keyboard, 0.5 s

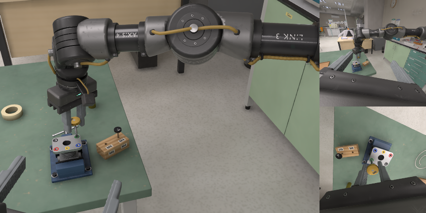R -206 558 685, -10 100 2, -66 -5 -75, 29. L -107 321 286, 14 7 99, 97 18 -15, 110. Camera 686, 1 59 81, 100 -2 0

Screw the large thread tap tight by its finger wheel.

R> d1 w1 z11
